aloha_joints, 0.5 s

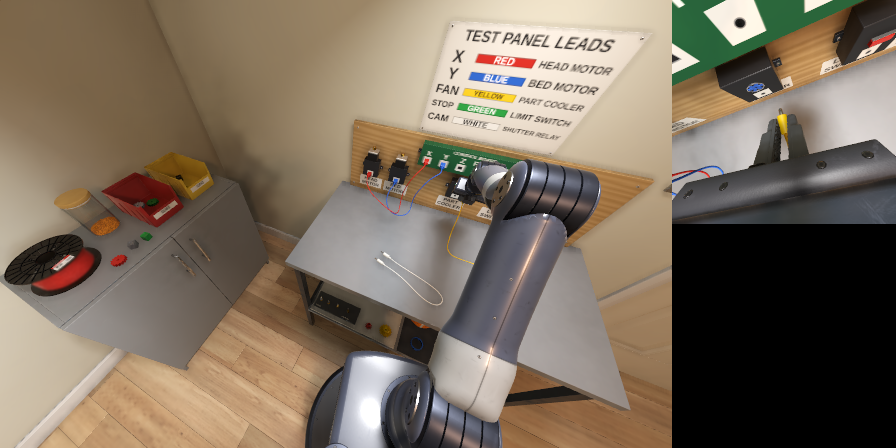R joints 11 52 61 -2 35 6, 734 -138 972, 53 -13 -84, -26 -97 -2, 12. Torso joints 514. Base. Camera 17 173 1537, 64 16 -75, 25 -97 0
[0.196, 0.904, 1.062, -0.035, 0.603, 0.097, 0.11, 0.514, 0.000, 0.000, 0.000]

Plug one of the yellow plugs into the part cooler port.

[0.175, 0.958, 0.949, -0.001, 0.631, 0.015, 0.00, 0.514, 0.000, 0.000, 0.000]
